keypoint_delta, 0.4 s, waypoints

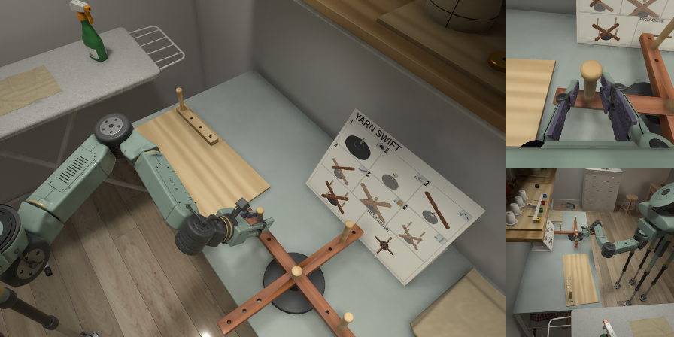R 23 872 483, 61 62 50, 65 -3 -76, 36. Base. Camera 983, 0 80 60, 100 0 0

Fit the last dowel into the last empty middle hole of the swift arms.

R481483488500500502504500494 B500500500
